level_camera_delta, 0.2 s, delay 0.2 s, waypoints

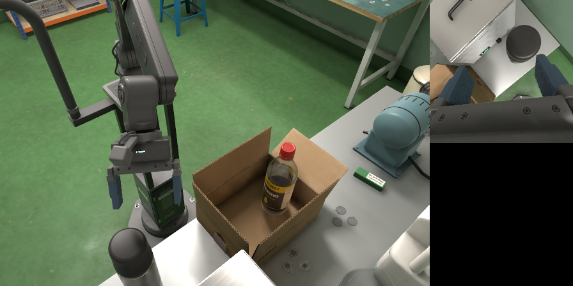R -117 497 324, 7 78 -63, -99 0 -11, 94. Camera 1621, 0 74 68, 100 0 0

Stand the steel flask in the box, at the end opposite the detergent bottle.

R457499467500510500500
